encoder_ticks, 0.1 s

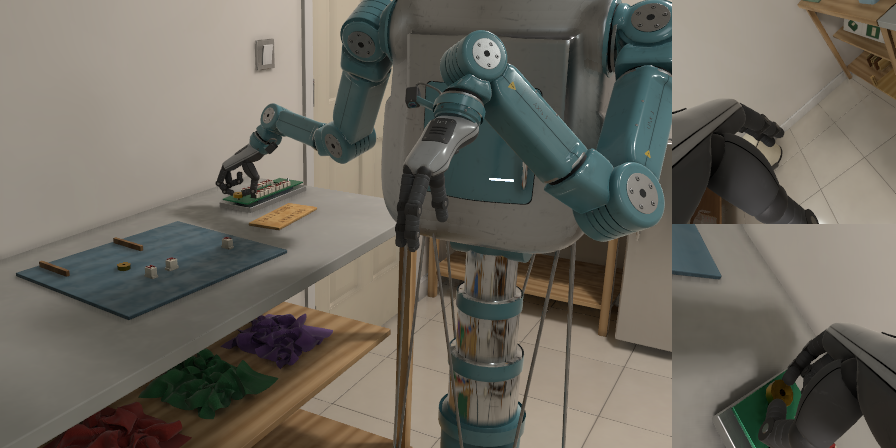R joints -25 19 114 66 45 -68 -47, -163 -715 882, 0 0 -100, 36 -93 0, 10, tips 17 29 107, 18 63 108, 6 45 63. L joints 47 6 -41 113 10 -115 44, 469 56 1106, 0 0 -100, -100 0 0, 96, tips 15 12 123, 21 -106 124, 4 -106 125. Torso joints 416. Base. Camera 1332 414 1406, -83 -47 -31, -49 87 0
1761,2270,3342,2802,2558,1274,1513,10,17,29,107,18,63,108,6,45,63,2584,2115,1584,3339,2160,744,2554,96,15,12,123,21,-106,124,4,-106,125,416,0,0,2048

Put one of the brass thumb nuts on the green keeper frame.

1762,2271,3340,2790,2559,1283,1506,0,17,37,103,20,54,103,6,45,63,2585,2115,1584,3338,2160,744,2554,96,15,12,123,21,-106,124,4,-106,125,416,0,0,2048
